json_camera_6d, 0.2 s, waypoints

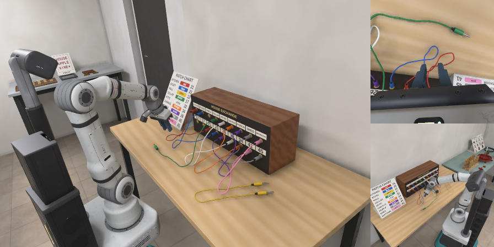R -89 23 1246, 32 70 64, -79 -19 59, 24. Base. Camera 682, -11 -90 -43
{"arm": {"position": [-0.089, 0.023, 1.246], "rotation": [-0.533, 0.692, -0.488, -0.785, -0.190, 0.589], "gripper": 0.024}, "base": [0.000, 0.000, 0.000]}

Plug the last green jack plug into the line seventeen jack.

{"arm": {"position": [-0.099, 0.029, 1.252], "rotation": [-0.399, 0.728, -0.557, -0.876, -0.122, 0.467], "gripper": 0.024}, "base": [0.000, 0.000, 0.000]}
